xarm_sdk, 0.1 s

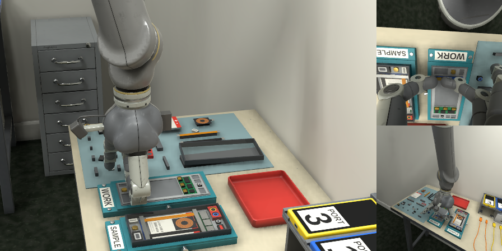R 425 -339 26, 0 1 -100, 19 98 1, 5, tips 0 -15 158, 30 110 168, 0 13 160, -30 111 167. Base. Camera 130 -1182 590, 38 81 -44, 91 -42 1
arm.set_servo_cartesian([424.9, -339.0, 25.9, 179.6, -0.1, 169.3])
arm.set_gripper_position(28)
arm.move_thumb(0.0, -15.4, 158.2)
arm.move_index(30.3, 110.5, 167.8)
arm.move_middle(0.0, 12.9, 160.2)
arm.move_ring(-30.3, 111.4, 167.1)
base.move(0.0, 0.0, 0.0)

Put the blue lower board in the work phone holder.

arm.set_servo_cartesian([425.2, -338.8, 24.6, 180.0, 0.1, 169.3])
arm.set_gripper_position(0)
arm.move_thumb(0.0, -13.4, 156.8)
arm.move_index(30.3, 110.1, 168.1)
arm.move_middle(0.0, 9.8, 158.2)
arm.move_ring(-30.3, 111.0, 167.3)
